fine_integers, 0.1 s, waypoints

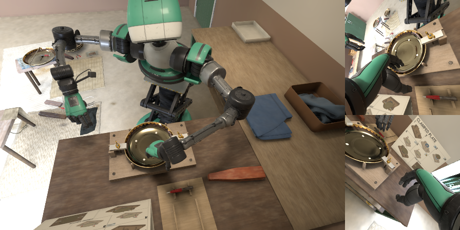R 528 -147 143, 0 0 -100, 67 74 0, 30, tips 15 24 125, 24 69 126, 6 69 126, -10 40 66, -21 39 60. L 548 232 119, 17 9 -98, 54 83 17, 68, tips 15 -4 126, 21 -86 125, 4 -89 125, -12 -91 122, -27 -84 109. Base. Camera 795 371 796, -56 -23 -80, -41 91 2
52809,-14693,14287,11223,29311,-1,2979,1545,2409,12463,2386,6905,12568,636,6871,12557,-979,3988,6612,-2123,3899,5992,54776,23178,11881,8628,28655,1986,6832,1549,-410,12564,2103,-8563,12541,377,-8923,12528,-1247,-9052,12188,-2734,-8443,10939,0,0,0

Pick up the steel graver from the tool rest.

52858,-14662,14234,11250,29297,-44,2963,1532,2432,12461,2407,6881,12587,639,6864,12561,-983,3980,6614,-2059,3907,5942,57080,32516,5916,13083,26498,3117,3996,1546,-1610,12458,2102,-6657,12548,378,-6970,12534,-1247,-7147,12188,-2734,-6996,10929,20,-25,2
